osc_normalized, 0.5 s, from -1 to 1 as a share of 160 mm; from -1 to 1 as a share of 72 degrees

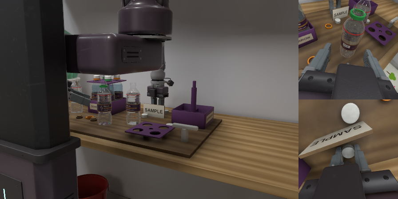R 566 19 28, 0 -1 -100, 19 98 -1, 30. L 267 193 120, 63 -65 -42, -72 -69 0, 80. Base. Camera -447 -482 315, 86 47 -20, 48 -88 0

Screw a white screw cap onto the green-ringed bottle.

[-0.001, 0.000, 0.001, 0.000, 0.001, 0.000, 0.50, 0.000, 0.000, 0.000, 0.000, 0.000, 0.000, -0.70, 0.000, 0.000, 0.000]
